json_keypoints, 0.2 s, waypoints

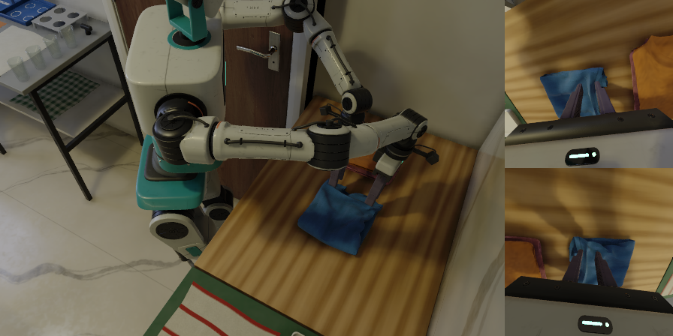R 550 -185 75, -17 -13 -98, -60 -77 21, 30. L 459 -111 75, -9 -20 -98, 61 77 -21, 30. Base. Camera 182 -846 1013, 2 64 -77, 100 -4 -1
{"right": {"points": [570.9, -168.6, 192.5, 565.2, -165.3, 70.1, 534.9, -203.9, 80.8]}, "left": {"points": [469.6, -87.2, 192.6, 474.1, -91.8, 70.2, 443.7, -130.2, 80.8]}, "base": [0.0, 0.0, 0.000]}

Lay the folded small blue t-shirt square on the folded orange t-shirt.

{"right": {"points": [571.4, -166.8, 191.4, 567.7, -160.8, 68.7, 535.5, -201.8, 79.2]}, "left": {"points": [468.9, -85.9, 191.0, 475.9, -87.7, 68.4, 443.7, -128.7, 78.6]}}
